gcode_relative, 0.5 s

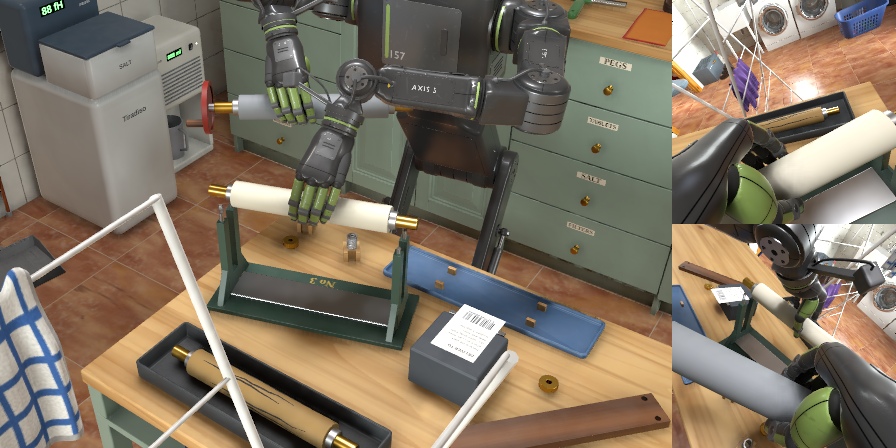R 386 -104 278, -11 22 -97, 89 45 0, 30, tips 15 24 124, 21 70 125, 5 68 125, -12 67 121, -27 73 109. L 582 -13 217, 5 -22 -97, -99 -15 -1, 36, tips 14 -21 124, 21 -73 125, 3 -72 125, -13 -72 122, -28 -74 109. Base. Camera 1578 539 1011, -72 -36 -59, -44 90 0

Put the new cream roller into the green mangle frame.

T1 G91 G1 X0.0 Y0.0 Z0.0 A0.0 B0.0 C0.0 S14.9
T1 M100 (index) -0.6 1.1 0.7
T1 M100 (middle) 0.2 1.1 -0.1
T2 G91 G1 X-0.2 Y0.0 Z-37.9 A0.0 B0.0 C0.0 S21.0
